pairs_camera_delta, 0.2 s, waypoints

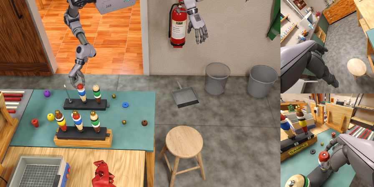R -391 -52 1821, 31 89 33, -89 39 -22, 21, tips 16 21 124, 23 70 125, 5 45 63, -12 43 56, -28 40 51. L 328 -346 1727, 5 68 73, -44 -65 62, 96, tips 15 12 123, 26 -105 124, 5 -106 125, -16 -106 122, -40 -102 103. Base. Camera 1482, -5 -68 -73

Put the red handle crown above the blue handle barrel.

R: position x=+0 y=+6 z=+7 grip=-15 thumb thumb_x=+3 thumb_y=+15 thumb_z=-3 index index_x=-1 index_y=-13 index_z=-3 middle middle_x=+0 middle_y=+0 middle_z=+0 ring ring_x=+0 ring_y=+0 ring_z=+0 little little_x=+0 little_y=+0 little_z=+0 | L: position x=+0 y=+0 z=+0 | base forward=+0 left=+0 turn_left=+0.0
